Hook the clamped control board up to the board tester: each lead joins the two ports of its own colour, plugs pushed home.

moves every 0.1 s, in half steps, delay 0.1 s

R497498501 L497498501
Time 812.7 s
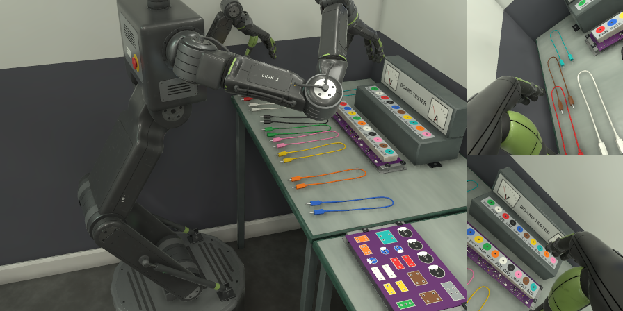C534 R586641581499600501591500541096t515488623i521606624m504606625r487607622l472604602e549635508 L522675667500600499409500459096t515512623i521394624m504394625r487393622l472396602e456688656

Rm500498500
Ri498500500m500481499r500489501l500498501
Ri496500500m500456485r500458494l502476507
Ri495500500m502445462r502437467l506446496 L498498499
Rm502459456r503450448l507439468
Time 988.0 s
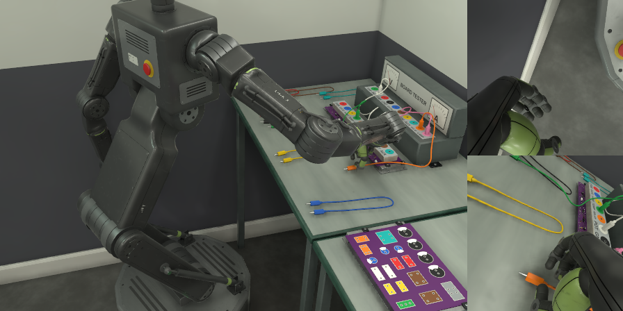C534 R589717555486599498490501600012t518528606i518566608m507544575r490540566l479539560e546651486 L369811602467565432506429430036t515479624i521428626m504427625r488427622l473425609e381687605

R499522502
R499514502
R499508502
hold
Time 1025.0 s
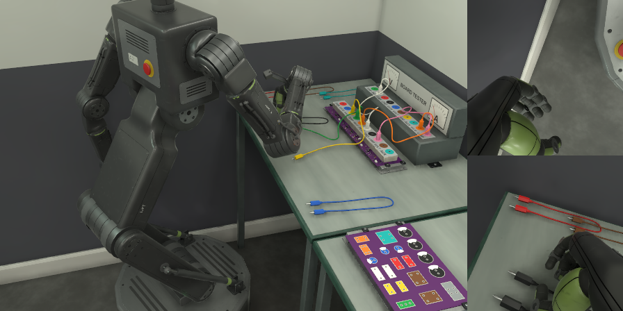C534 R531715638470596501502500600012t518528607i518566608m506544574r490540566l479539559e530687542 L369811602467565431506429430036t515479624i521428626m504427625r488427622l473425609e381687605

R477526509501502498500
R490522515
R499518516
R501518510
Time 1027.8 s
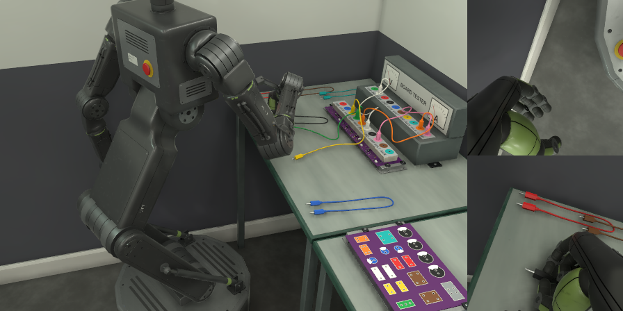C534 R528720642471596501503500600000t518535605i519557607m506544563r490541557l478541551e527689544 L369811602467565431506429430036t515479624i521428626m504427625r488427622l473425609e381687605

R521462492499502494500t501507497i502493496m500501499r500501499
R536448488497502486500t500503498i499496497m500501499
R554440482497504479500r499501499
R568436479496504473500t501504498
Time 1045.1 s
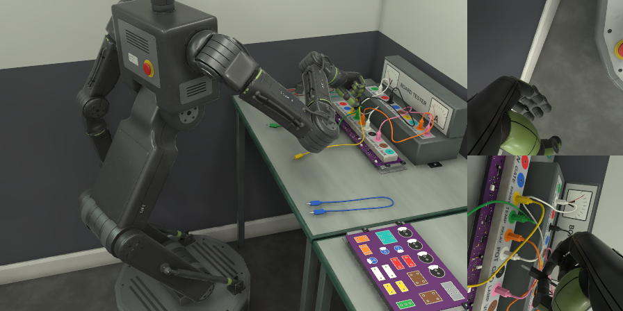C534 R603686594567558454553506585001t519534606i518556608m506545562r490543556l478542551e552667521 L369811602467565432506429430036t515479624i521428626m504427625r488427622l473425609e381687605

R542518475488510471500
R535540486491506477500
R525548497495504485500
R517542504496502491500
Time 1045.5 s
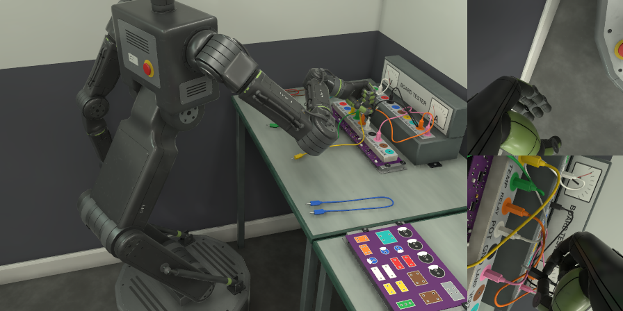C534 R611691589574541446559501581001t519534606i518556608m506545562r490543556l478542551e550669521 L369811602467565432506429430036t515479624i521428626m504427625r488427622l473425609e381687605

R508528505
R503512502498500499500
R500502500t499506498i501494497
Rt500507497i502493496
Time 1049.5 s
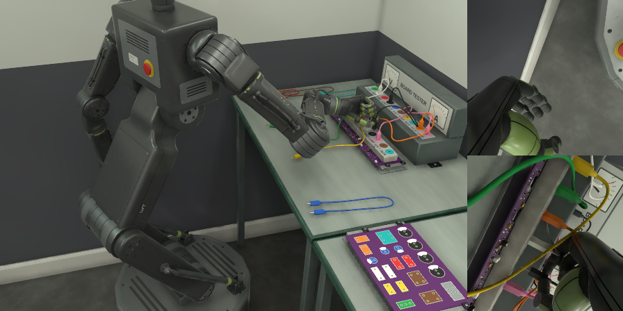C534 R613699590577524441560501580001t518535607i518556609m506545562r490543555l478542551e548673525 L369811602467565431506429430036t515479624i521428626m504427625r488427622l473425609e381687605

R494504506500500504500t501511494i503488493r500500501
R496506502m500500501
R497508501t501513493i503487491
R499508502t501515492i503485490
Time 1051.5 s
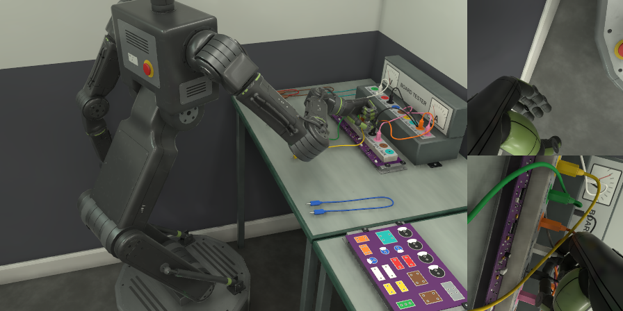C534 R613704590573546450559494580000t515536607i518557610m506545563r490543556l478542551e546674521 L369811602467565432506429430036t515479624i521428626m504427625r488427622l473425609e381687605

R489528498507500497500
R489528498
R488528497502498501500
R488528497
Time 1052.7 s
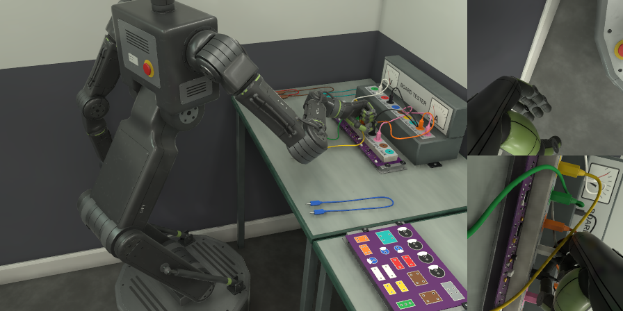C534 R612706590573547450559493580000t516537606i518558610m506545563r490543556l478542551e546674521 L369811602467565432506429430036t515479624i521428626m504427625r488427622l473425609e381687605

R501488506496500502500t505525481i507472477
hold
hold
R499498502500500500500
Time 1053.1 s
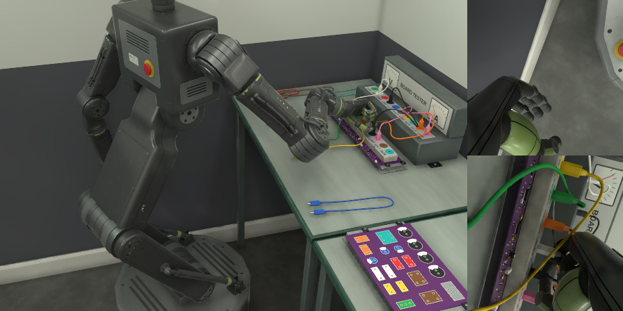C534 R612705590572547449559497580000t517537607i518558610m506545563r490543556l478542551e546674521 L369811602467565432506429430036t515479624i521428626m504427625r488427622l473425609e381687605

hold
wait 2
R500498500
hold
hold
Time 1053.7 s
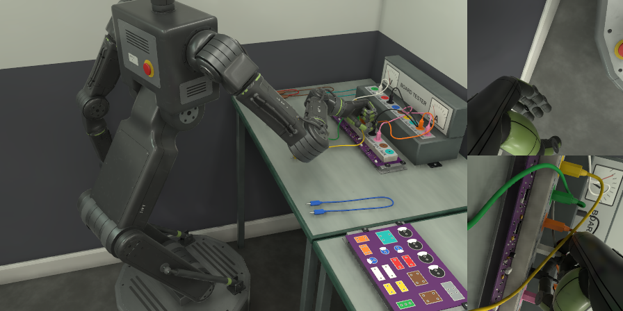C534 R612705590572547449559496580000t517537607i518558610m506545563r490543556l478542551e546674521 L369811602467565432506429430036t515479624i521428626m504427625r488427622l473425609e381687605

hold
Ri507473478
Rt504522484i506475480m500500501r500500501l500500501
Rt502510494i503488490m500499505r500499502l501498503
Rt501495499i500503496m500501507r500498505l501497505
Rt500491500i499508497m500499509r500498508l500498504
R499500502t500489501i499508498m500499509l500499503
Rt500493501i499508500r500499505
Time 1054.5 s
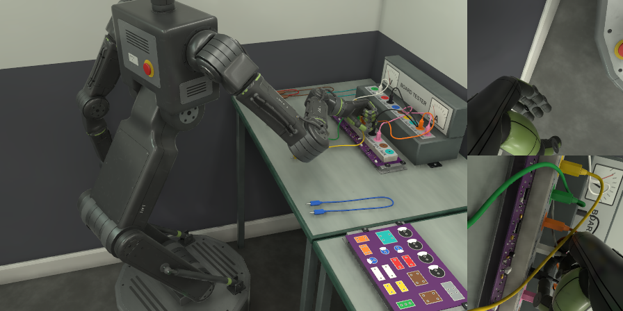C534 R612705590572547449559496580007t518531606i518563607m506544571r490541563l478539556e546674521 L369811602467565432506429430036t515479624i521428626m504427625r488427622l473425609e381687605

Rt500498500m499500504r500500502l501500502
hold
Rl500500502
Ri500500501l500500502
Ri500499501
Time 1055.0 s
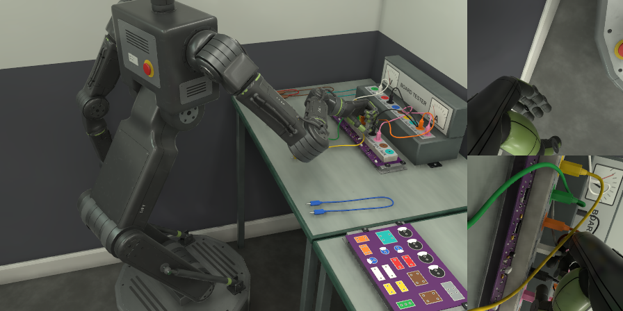C534 R612705590572547449559496580014t518527606i517569608m506543577r490540566l479539559e546674521 L369811602467565432506429430036t515479624i521428626m504427625r488427622l473425609e381687605

Ri500498501m500500499
R496488507
R491472511i500498500m501500499
R485456516501500498500m501500499
R481444519
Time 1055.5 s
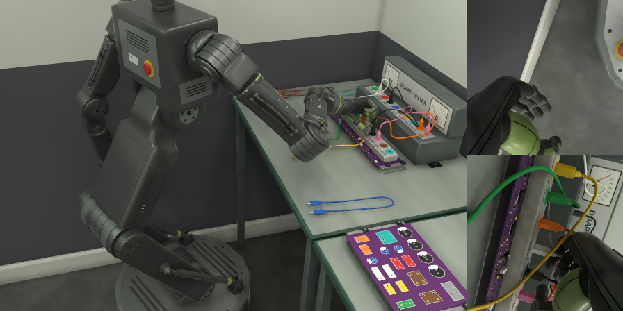C534 R611701591572547449559496580013t518527606i517567608m506543576r490540566l479539559e547673522 L369811602467565432506429430036t515479624i521428626m504427625r488427622l473425609e381687605

R487440518507502507500m500500499
R504446512516506515500
R519454507523510519500
R526466504527512522500
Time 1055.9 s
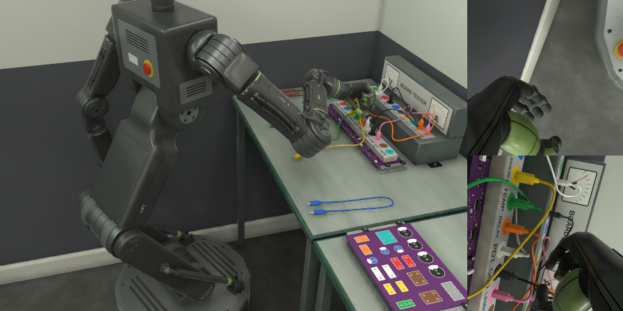C534 R610690595567556451562494578012t518527606i517566608m507543575r490540566l479539559e549671525 L369811602467565431506429430036t515479624i521428626m504427625r488427622l473425609e381687605

R531472503527512522500
R532474502527510522500
R531474503528510523500
R531476500528510523500
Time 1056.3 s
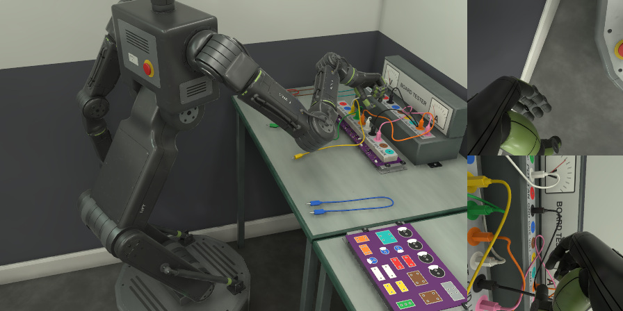C534 R616685595553575459569490571012t518527606i517566608m506543574r490540566l479539559e552669528 L369811602467565431506429430036t515479624i521428626m504427625r488427622l473425609e381687605

R528482501527510522500e512484508
R526490500525512523500
R526494500527512522500
R524496499528510523500
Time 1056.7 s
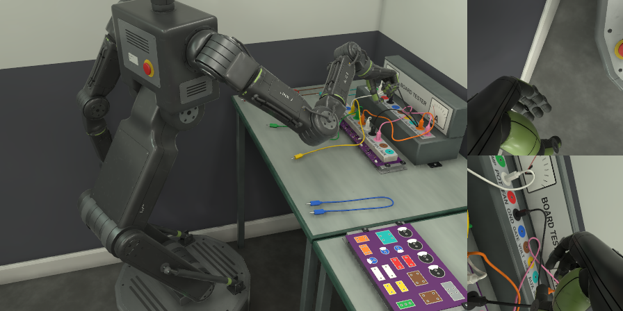C534 R621682596535589472577489563012t518527606i517566608m506543574r490540566l479539559e554666530 L368811602467565431506429430036t515479624i521428626m504427625r488427622l473425609e381687605

R524494499528510523500
R524494499527510522500
R523496501523510519500
R522496500520508517500
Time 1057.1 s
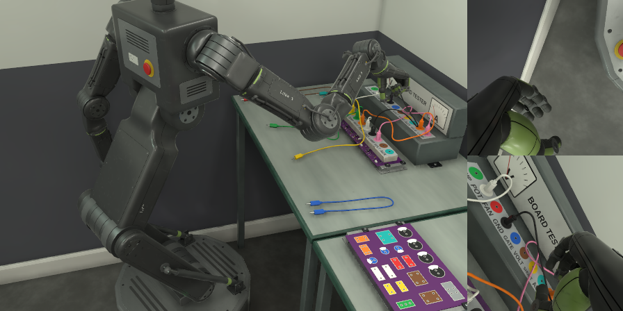C534 R626682597518598489583491555012t518527606i517566608m506543574r490540566l479539559e555664532 L369811602467565432506429430036t515479624i521428626m504427625r488427622l473425609e381687605

R517496499518508513500
R512496500515506510500
R506498502510504506500
hold
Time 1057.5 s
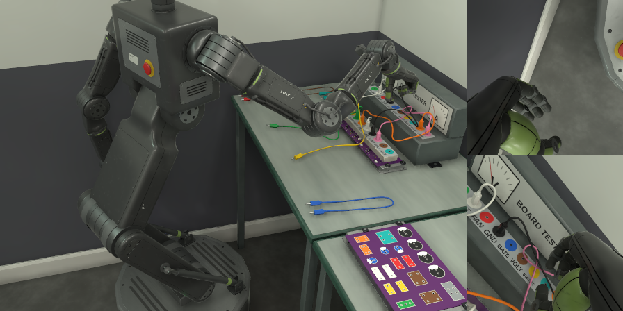C534 R629681597508600500586493550012t518527606i517566608m506543574r490540566l479539559e556663533 L369811602467565431506429430036t515479624i521428626m504427625r488427622l473425609e381687605

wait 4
R498498499
hold
hold
hold
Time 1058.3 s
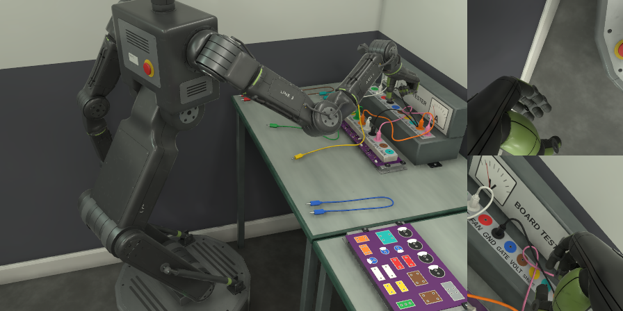C534 R629681597507600502587493549012t518527606i517566608m506543574r490540566l479539559e556663533 L369811602467565432506429430036t515479624i521428626m504427625r488427622l473425609e381687605

Rt505503501i500504502m500500501
Rt527516502i499523509m499503518r500499508l500500502
Rt543534494i501549506m497535548r498512538l500500516
Rt542550480i504561492m497588540r493556553l491525542
Rt519555469i509547484m499603506r493599524l482568534
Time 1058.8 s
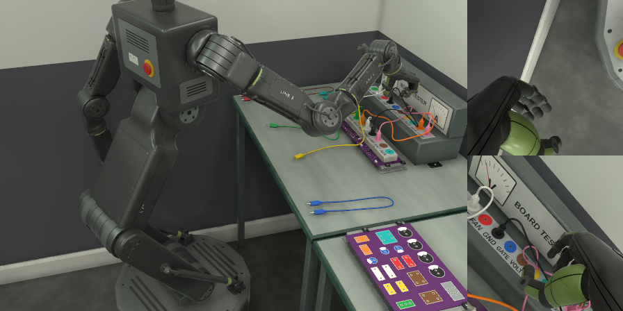C534 R629681597507600502587493549024t561558603i518615615m503579624r488554607l479541581e556663533 L369811602467565432506429430036t515479624i521428626m504427625r488427622l473425609e381687605

R499498502t494546471i509528483m501574479r495589493l481580507
Rt488526482i506509493m501520488r499540485l488551490
Rt494509494i502501499m501510493r500508494l498515491
Rt498496506i502491508m500481506r500495503l499501498
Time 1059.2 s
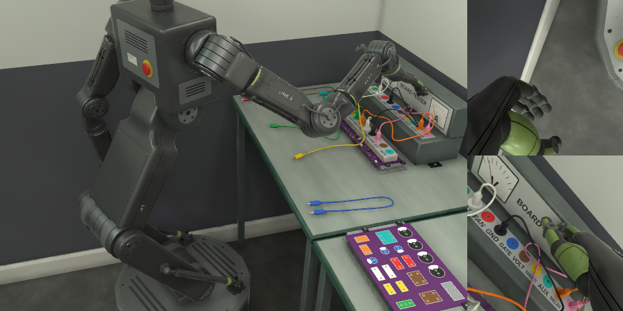C534 R627681596506600501587494549020t559602574i526640601m504635618r484630610l460616593e555664533 L368811602467565432506429430036t515479624i521428626m504427625r488427622l473425609e381687605

Rt493488514i502485513m500429499r502453511l503476512
Rt483482517i502475517m501407462r505414483l513435502
Rt478481515i501480513m501433440r506420447l518425470
Rt481490507m501477450r503458443l512452452
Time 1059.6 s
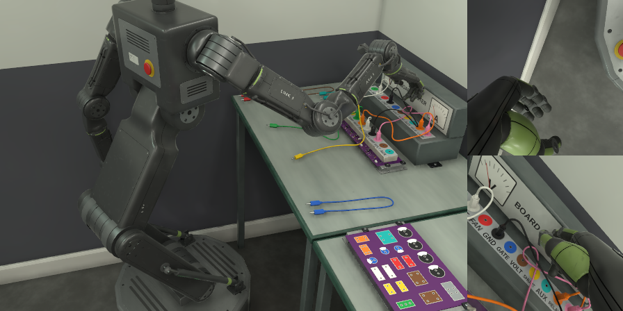C534 R629681597507600502587493549000t543585593i529616619m505541586r489544595l471550594e556663533 L369811602467565431506429430036t515479624i521428626m504427625r488427622l473425609e381687605

Rt490494502i500494503
Rm500500494l503501485
Rt500498499r500501495l501500495
R500508500t500498500
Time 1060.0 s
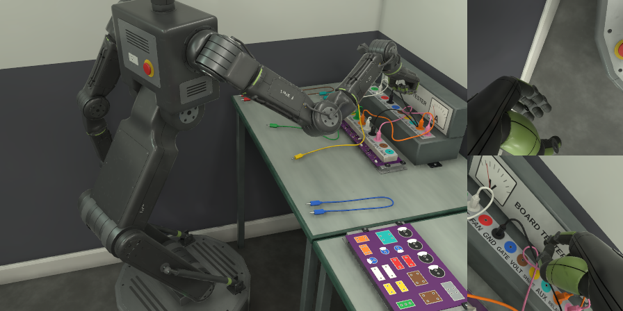C534 R629681597507600502587493549000t533580595i529610621m505540565r490537562l478538556e556663533 L369811602467565432506429430036t515479624i521428626m504427625r488427622l473425609e381687605

R502522501r500500498
R502534501r500500499
R502540501
R502542501
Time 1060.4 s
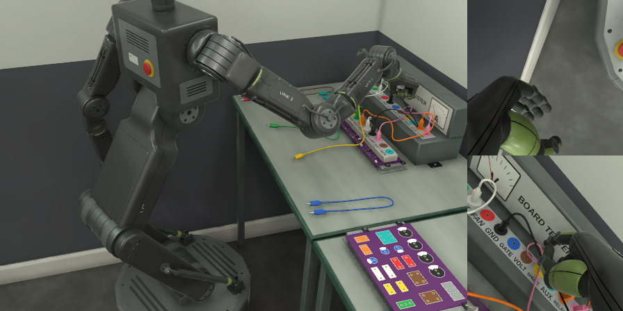C534 R629688597507600502587493549000t533578595i529610621m505540564r490537559l478537554e554666533 L369811602467565432506429430036t515479624i521428626m504427625r488427622l473425609e381687605

R500544500
R500538500
R500528500
R492516497
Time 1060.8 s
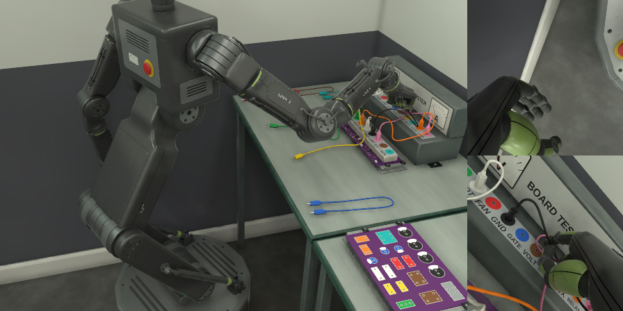C534 R629695597507600502587493549000t533578595i529610621m505540564r490537559l478537554e553668533 L369811602467565432506429430036t515479624i521428626m504427625r488427622l473425609e381687605

R480506494
R470498491
R464498489
R461498490
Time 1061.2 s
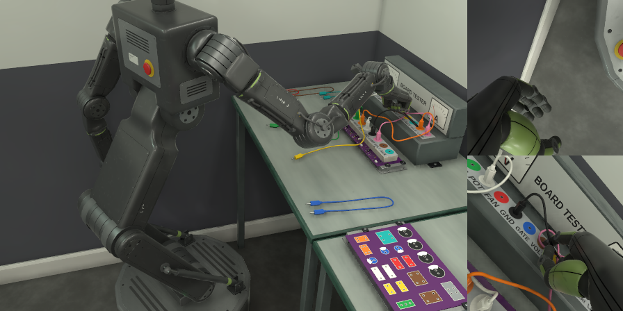C534 R624697595507600502587493549000t533578595i529610621m505540564r490537559l478537554e550671528 L369811602467565432506429430036t515479624i521428626m504427625r488427622l473425609e381687605

R460498491
R461498490
R461498490
R461502490i500499500
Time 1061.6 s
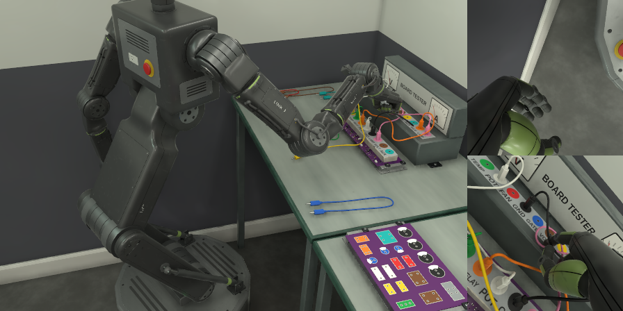C534 R616697593507600502587493549000t533578595i529610621m505540564r490537559l478537554e547674524 L369811602467565432506429430036t515479624i521428626m504427625r488427622l473425609e381687605

R463508491
R468514491
R470518491
R470516491
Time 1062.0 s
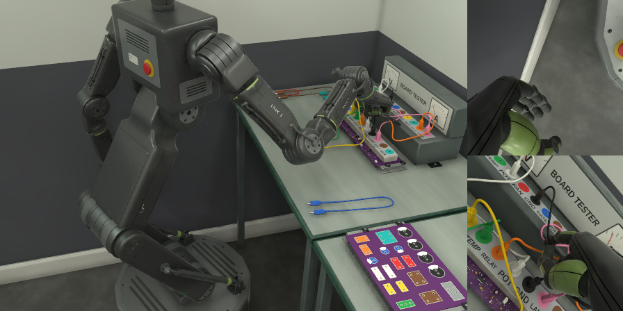C534 R608700591507600502587493549000t533578595i529610621m505540564r490537559l478537554e542677518 L369811602467565432506429430036t515479624i521428626m504427625r488427622l473425609e381687605

R469510492
R477504495
Ri500498501
hold
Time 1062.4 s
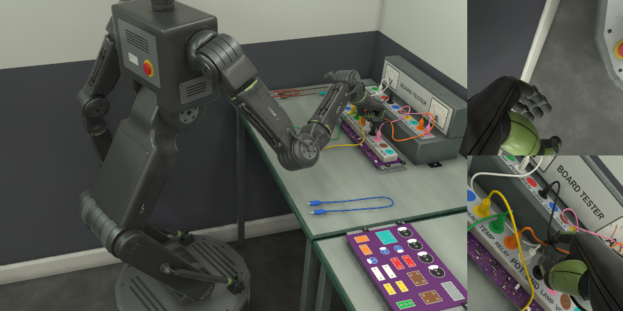C534 R604701590507600502587493549000t533578595i529611621m505540564r490537559l478537554e539679516 L369811602467565432506429430036t515479624i521428626m504427625r488427622l473425609e381687605

Ri500497501
hold
R502490501
R504476500
R509460501e522482502
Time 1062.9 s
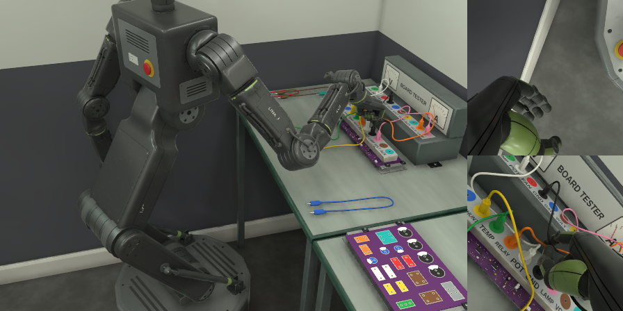C534 R604701590507600502587493549000t533578595i529609621m505540564r490537559l478537554e540679516 L369811602467565432506429430036t515479624i521428626m504427625r488427622l473425609e381687605

R513446501
R523440501
R534438498i500501500
R547450497
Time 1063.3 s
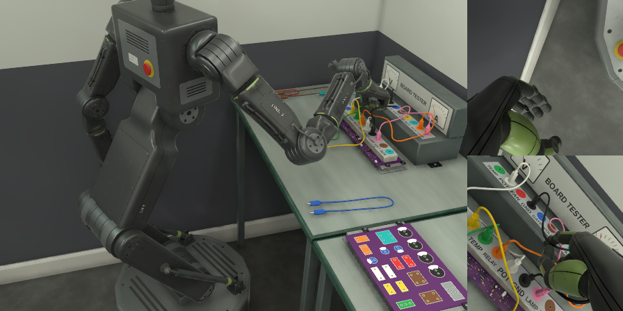C534 R608689590507600502587493549000t533578595i529608622m505540564r490537559l478537554e547673518 L369811602467565432506429430036t515479624i521428626m504427625r488427622l473425609e381687605

R560468495
R570482495
R571490493
R567504495
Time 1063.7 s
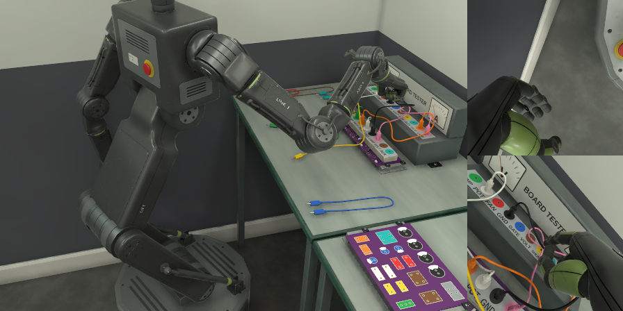C534 R622682588507600502587493549000t533578595i529610622m505540564r490537559l478537554e553666523 L369811602467565432506429430036t515479624i521428626m504427625r488427622l473425609e381687605

R557526496
R539542499
R519552500
R506552499498500499500
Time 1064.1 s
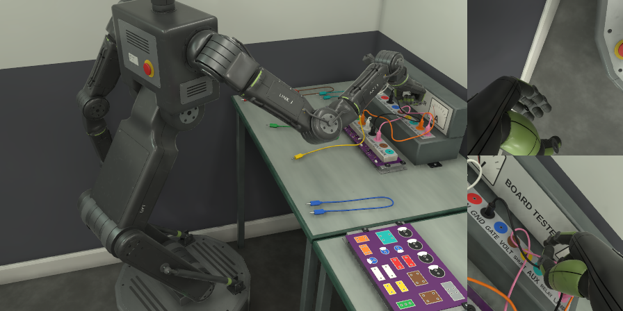C534 R632689588506600502587493549000t533578595i529610622m505540564r490537559l478537554e554666526 L369811602467565432506429430036t515479624i521428626m504427625r488427622l473425609e381687605

R500540500
R491522499
R479508496
R468500491
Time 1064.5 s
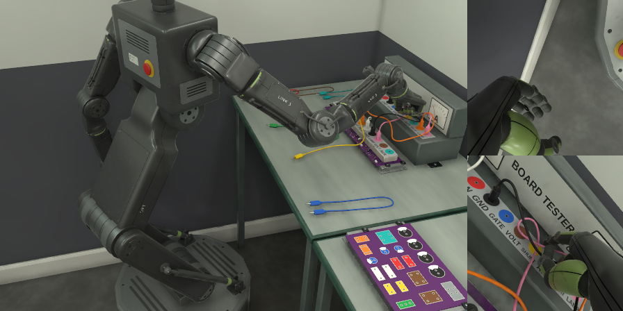C534 R632696587507600501587494549000t533578595i529610622m505540564r490537559l478537554e552668526 L369811602467565432506429430036t515479624i521428626m504427625r488427622l473425609e381687605

R461498490
R459498490
R459498490
R459498490
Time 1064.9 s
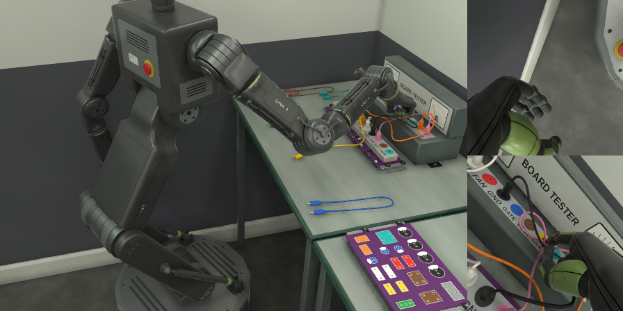C534 R623696585507600501587493549000t533578595i529610622m505540564r490537559l478537554e548672519 L369811602467565432506429430036t515479624i521428626m504427625r488427622l473425609e381687605

R459498490
R462504493
R466512490
R472520492
